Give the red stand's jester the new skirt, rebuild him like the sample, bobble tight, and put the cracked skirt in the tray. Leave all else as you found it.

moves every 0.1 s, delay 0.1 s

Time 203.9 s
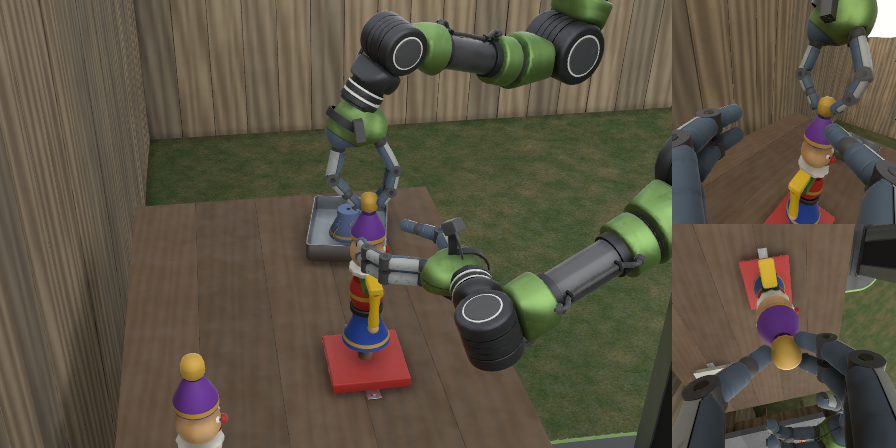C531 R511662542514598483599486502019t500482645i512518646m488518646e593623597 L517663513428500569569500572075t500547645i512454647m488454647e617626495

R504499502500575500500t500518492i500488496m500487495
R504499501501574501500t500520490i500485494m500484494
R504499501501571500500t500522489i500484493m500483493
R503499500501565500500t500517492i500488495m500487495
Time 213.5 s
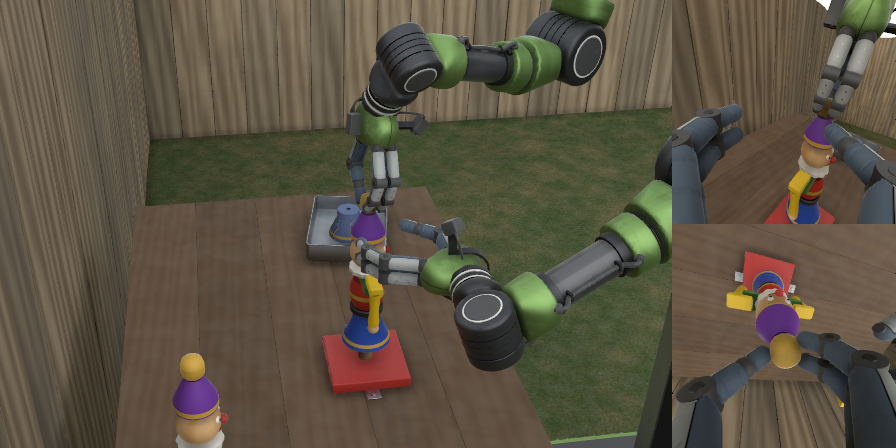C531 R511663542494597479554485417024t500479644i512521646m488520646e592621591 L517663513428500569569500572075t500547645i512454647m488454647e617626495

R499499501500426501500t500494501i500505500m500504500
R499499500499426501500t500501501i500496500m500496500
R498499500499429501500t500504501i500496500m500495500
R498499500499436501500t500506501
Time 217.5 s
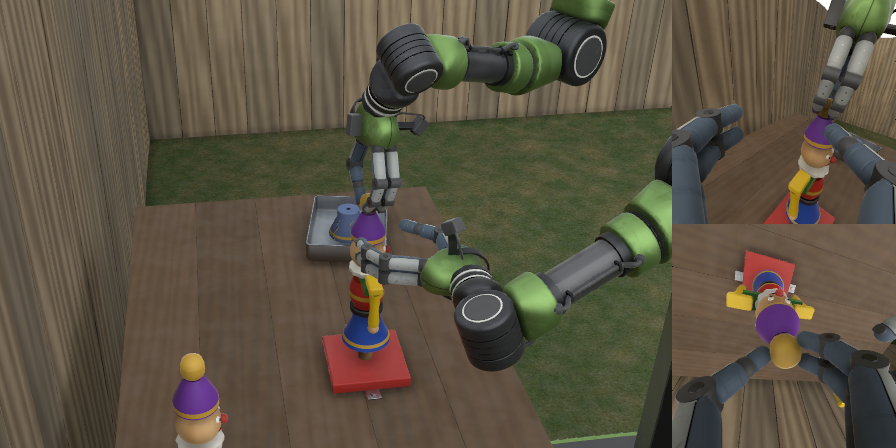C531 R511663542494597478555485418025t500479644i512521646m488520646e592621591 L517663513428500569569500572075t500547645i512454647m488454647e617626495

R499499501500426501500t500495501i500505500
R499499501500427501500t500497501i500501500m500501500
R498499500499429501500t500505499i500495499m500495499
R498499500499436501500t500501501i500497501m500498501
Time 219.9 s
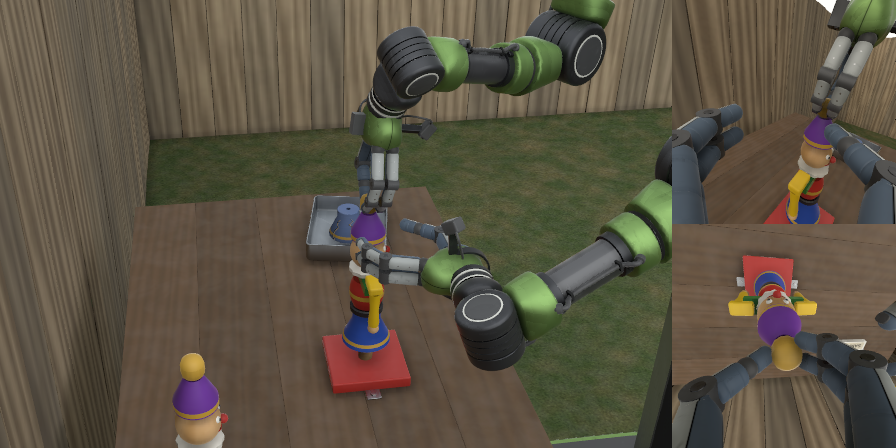C531 R512663543487598482531487406021t500482643i512519646m488520646e591620590 L517663513428500569569500572075t500547645i512454647m488454647e616626495

R498499501500434499500t500497500i500503500m500505500
R499499501500428500500m500504500
R499499501500427501500t500498500
R499500501499427501500t500500502i500497501m500496500
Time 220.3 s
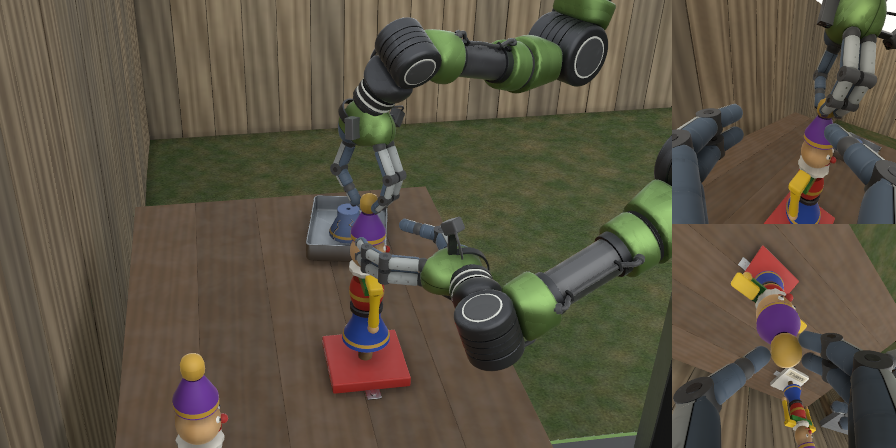C531 R511663542505598478587485452028t500478644i512522646m488524646e594622594 L517663513428500569569500572075t500547645i512454647m488454647e617626495

R498499500499432501500
R498499500499440501500t500501502
R499499500499461501500t500504501i500495500m500495500
R500499501499486501500t500505500i500499500m500501500
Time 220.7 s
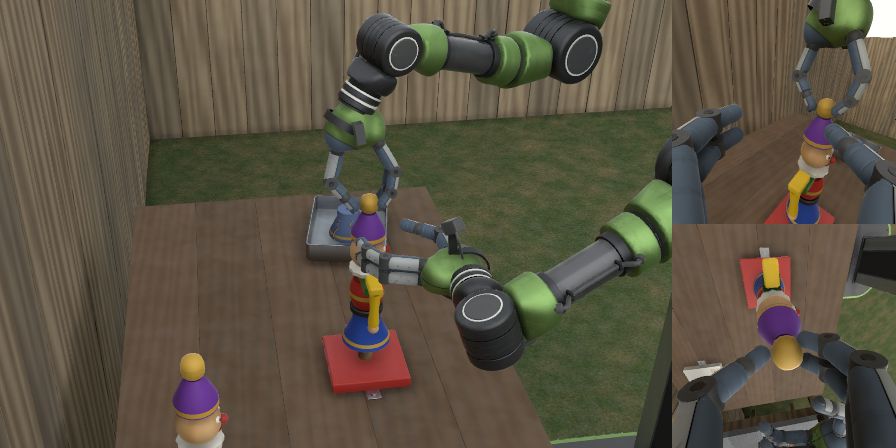C531 R511663542518597487595486527025t500479646i512520647m488521647e592622596 L517663513428500569569500572075t500547645i512454647m488454647e617626495

R502499503500521500500t500507497i500493497m500494498
R503499503501549500500t500515493i500485494m500486495
R503500503501566500500t500517492i500483494m500483494
R503499503500573501500t500521489i500483493m500482493
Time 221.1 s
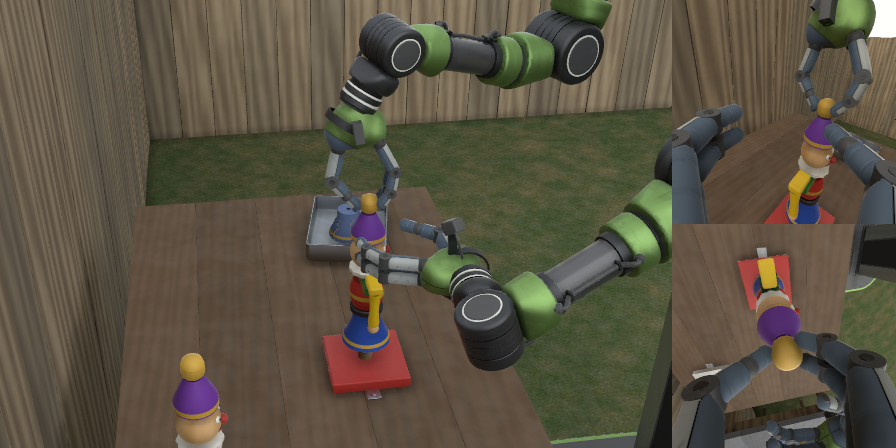C531 R511663542515597483599485502019t500483644i512518646m488519646e593623597 L517663513428500569569500572075t500547645i512454647m488454647e617626495

R503499502500574501500t500523488i500481492m500481492
R503499501501574501500t500524488i500479492m500479492
R503498500501569500500t500525487i500478491m500478491
R502498500501560500500t500519491i500483494m500483494
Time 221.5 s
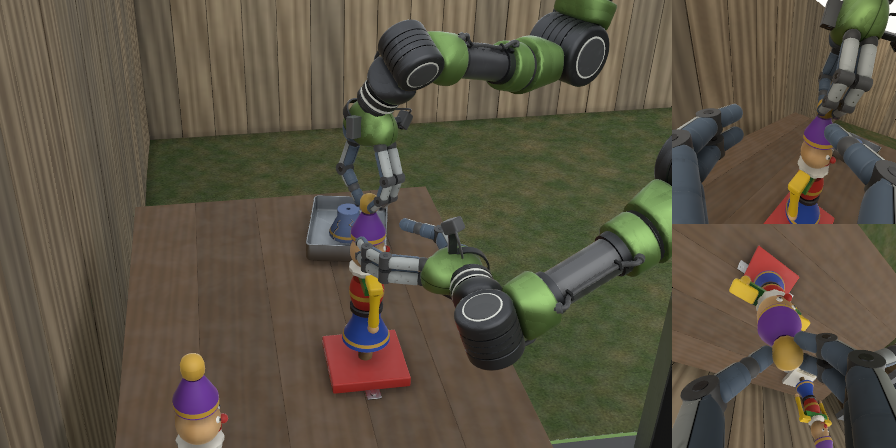C531 R512663543496597478566486426018t500484644i512518646m488518646e594622594 L517663514428500569569500572075t500547645i512454647m488454647e617626495

R501498500501539500500t500507497i500494498m500494498
R500498500501514500500t500499500i500501500m500501500
R499498500500480500500t500498500i500502500m500502500
R498499500499452500500t500497500i500503500m500504500
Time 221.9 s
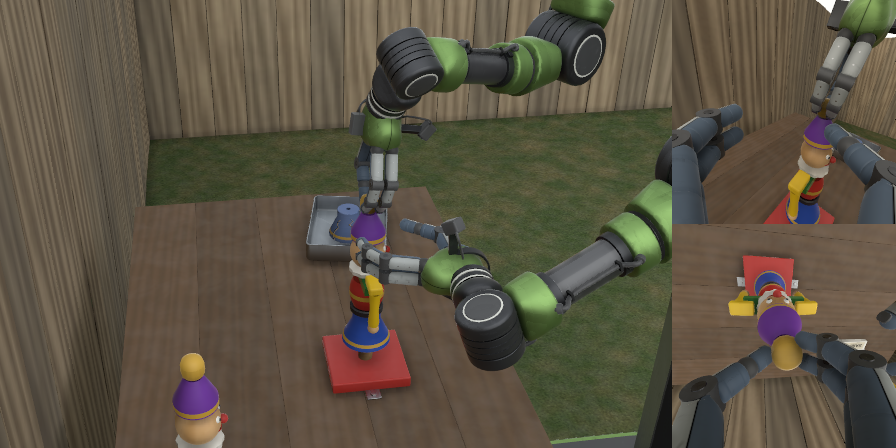C531 R512663543487598482531487406021t500482644i512519646m488519646e591620589 L517663513428500569569500572075t500547645i512454647m488454647e617626495

R498499501500434499500t500497500i500504500m500505500
R499499501500427500500m500504500
R499499501500426501500
R499500501499427501500t500501501i500496500m500496500
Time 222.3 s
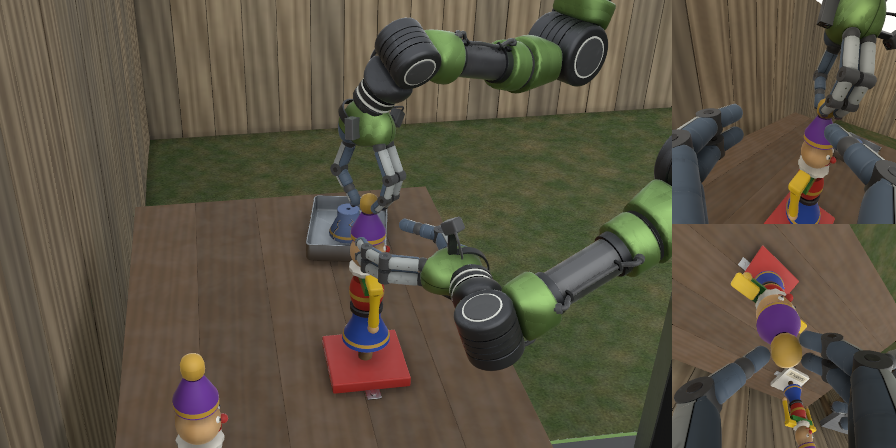C531 R511663542505598478587485452028t500478644i512523646m488524646e594622594 L517663514428500569569500572075t500547645i512454647m488454647e617626495

R498499500499432501500
R498499500499441501500t500502501
R499499500499461501500t500503501i500495500m500496500
R500499501500486501500t500504500i500501500m500501500
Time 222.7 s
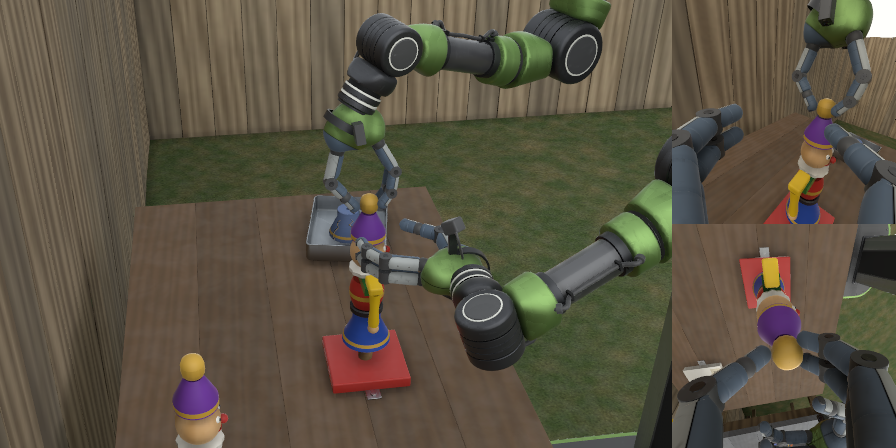C531 R511663542518597487595486527024t500480645i512520647m488521646e592622596 L517663513428500569569500572075t500547645i512454647m488454647e617626495

R501499503500520501500t500505499i500495499m500496499
R502499503500549500500t500516493i500485495m500485495
R504500503500566500500t500526486i500476490m500475490
R503499503500573500500
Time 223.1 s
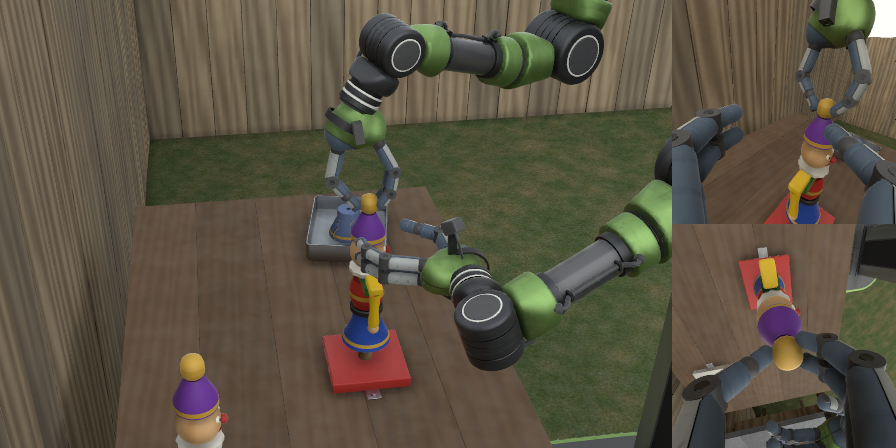C531 R511663542515597483599486502019t500483645i512518646m488520646e593623597 L517663513428500569569500572075t500547645i512454647m488454647e617626495

R503499502501574501500m500478491
R504499501501574501500t500523489i500480492m500479492
R503499500501569501500t500522489
R502499500501560500500t500517492i500485494m500484494
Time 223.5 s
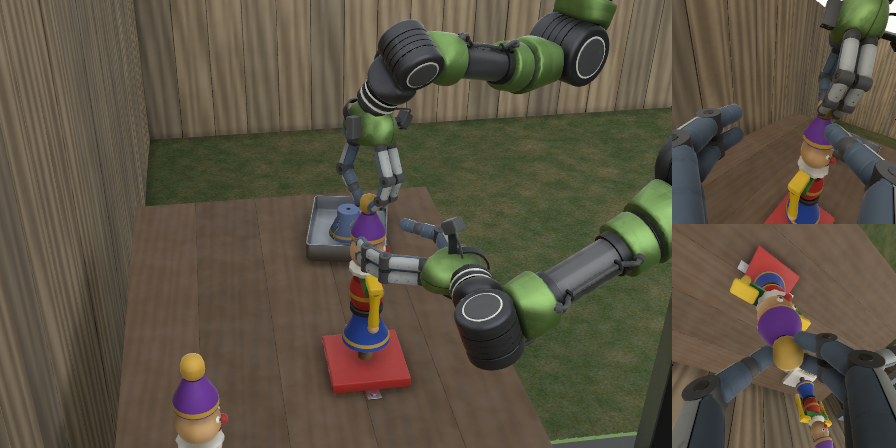C531 R512663543496597478566486426018t500484644i512518646m488519646e594622594 L517663514428500569569500572075t500547645i512454647m488454647e617626495

R501498500501539500500t500506498i500495499m500495499
R500498500501514500500t500499500i500501500m500501500
R499499500500480500500t500498500i500502500m500502500
R498499500500452499500t500498500i500503500m500503500
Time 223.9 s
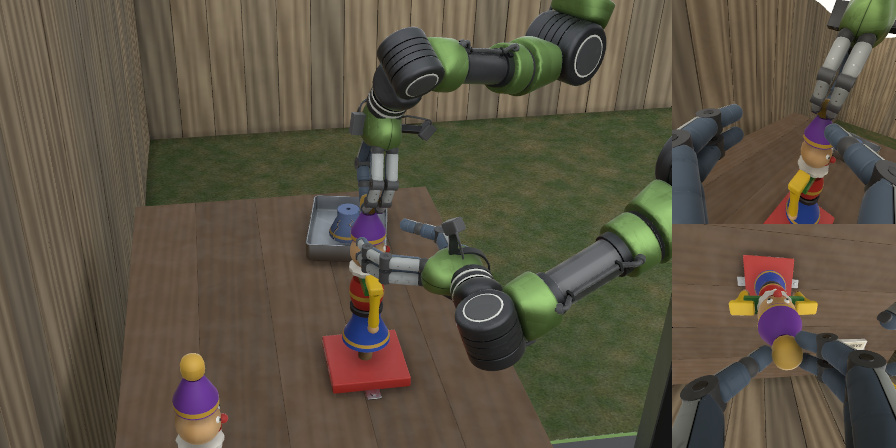C531 R512663543487598482531487406021t500482644i512519647m488520647e591620590 L517663513428500569569500572075t500547645i512454647m488454647e616626495

R498500501500434499500t500497500i500504500m500505500
R499499501500427500500t500494500i500505500
R499499501499426501500t500494501
R499499500499427501500t500502501i500495500m500495500
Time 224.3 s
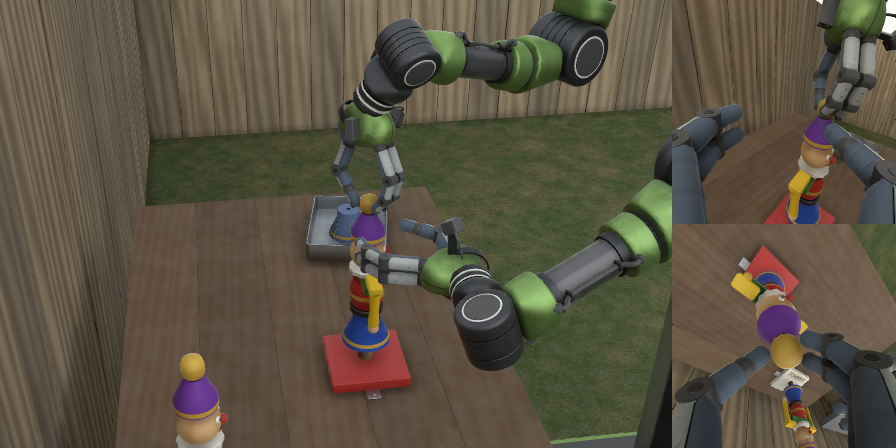C531 R511663542505598478587485452030t500477644i512524647m488524647e594622594 L517663513428500569569500572075t500547645i512454647m488454647e617626495

R498499500499432501500t500503501i500495500m500495500
R498499500500441501500t500504500i500495500
R499499500499462501500t500505500i500495500m500495500
R500499501499486501500t500503499i500497499m500497499
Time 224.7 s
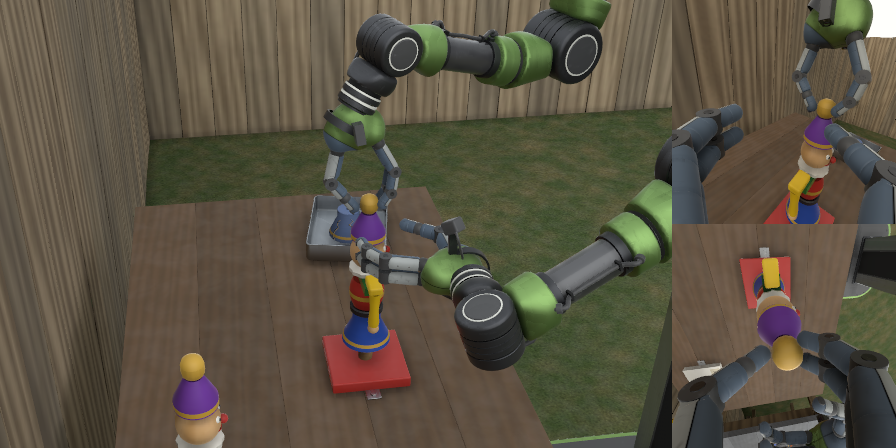C531 R511663542518597487595486527025t500479645i512521647m488521647e592622596 L517663513428500569569500572075t500547645i512454647m488454647e617626495

R502499503500520501500t500513495i500489496m500489496
R502499504500548500500t500521489i500481492m500481492
R503500503500567500500t500521489i500481492m500480492
R503499503500573500500t500523488i500481492m500480492
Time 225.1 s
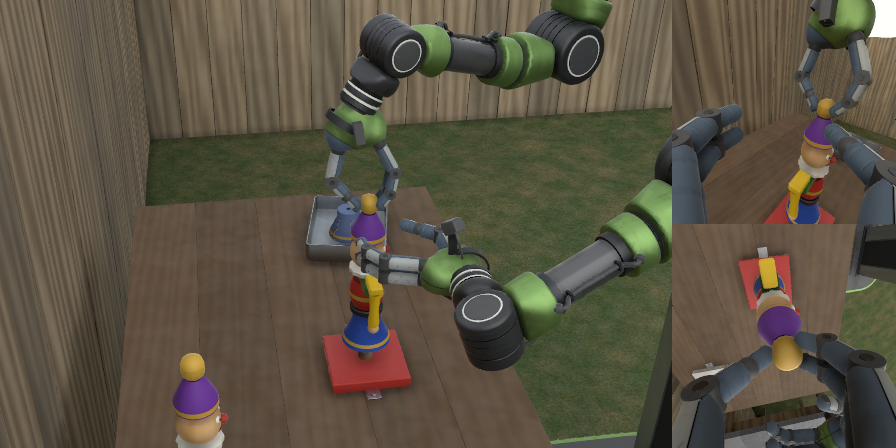C531 R511663542515597483599486503018t500483644i512518646m488519646e593623597 L517663513428500569569500572075t500547645i512454647m488454647e617626495

R503499502501574501500t500525487i500479491m500478490
R503498501501574500500i500478491m500477490
R503498501501569500500t500525487
R503498500501561500500t500520491i500483493m500482493
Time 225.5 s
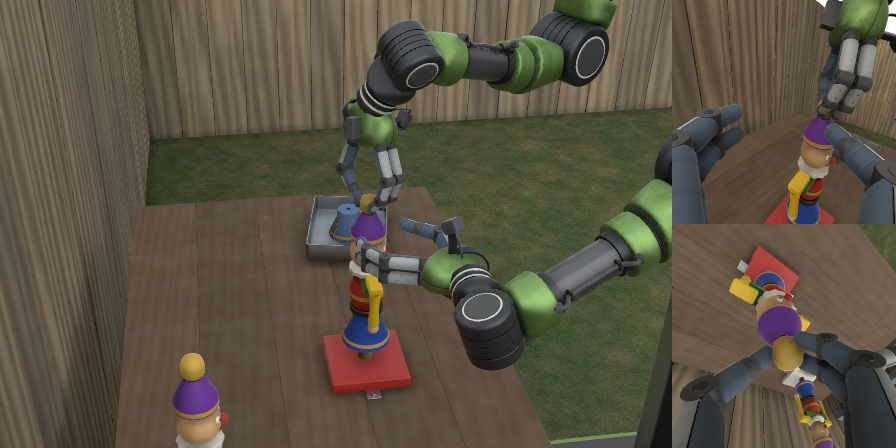C531 R512664543496597478566485426017t500484643i512518646m488518646e594622594 L517663514428500569569500572075t500547645i512454647m488454647e617626495

R501498500501539500500t500507497i500494498m500494498
R500498500501514500500t500499500i500501500m500501500
R499498500500479500500t500498500i500502500m500502500
R498499500500452500500t500497500i500503500m500503500
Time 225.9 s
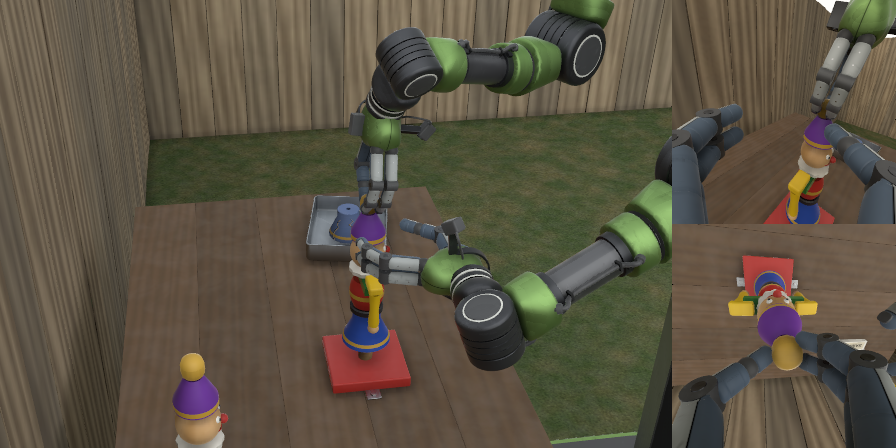C531 R512663543488598482531486406021t500482644i512519646m488519646e591620590 L517663513428500569569500572075t500547645i512454647m488454647e617626495

R498499501500434500500t500497500i500503500m500504500
R499500501500428500500i500503500m500504500
R499499501500426501500
R499499501499427501500t500496501i500501500m500501500
